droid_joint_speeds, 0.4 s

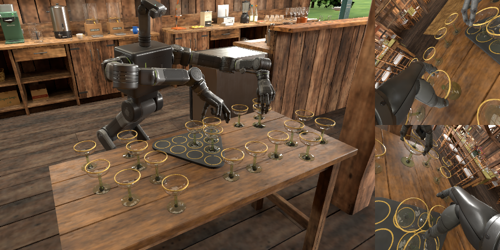R joints 107 30 -103 107 -118 60 -116, 524 -34 895, 2 -2 -100, 92 39 1, 96, tips 15 -13 123, 23 101 126, 6 106 126, -10 40 65, -21 39 59. L joints 79 41 -59 73 84 -69 -21, 628 226 892, 0 1 -100, -68 73 0, 78, tips 15 -2 125, 24 -97 126, 6 -95 126, -10 -40 58, -21 -40 52. Torso joints 218. Base. Camera 1185 -998 1423, -59 68 -43, 76 64 -2

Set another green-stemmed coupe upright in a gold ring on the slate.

[-0.06, 0.09, 0.01, -0.58, 0.23, -0.15, -0.41, 0.00, 0.000, 0.000, 0.000, 0.000, 0.000, 0.000, 0.000, 0.000, 0.000, 0.000, 0.000, 0.000, 0.000, 0.000, 0.000, 0.09, 0.00, 0.06, 0.53, 0.21, -0.29, 0.02, 0.34, 0.000, 0.000, 0.000, 0.000, 0.000, 0.000, 0.000, 0.000, 0.000, -0.001, -0.002, -0.002, -0.001, -0.003, -0.003, 0.001, 0.000, 0.000, 0.000]
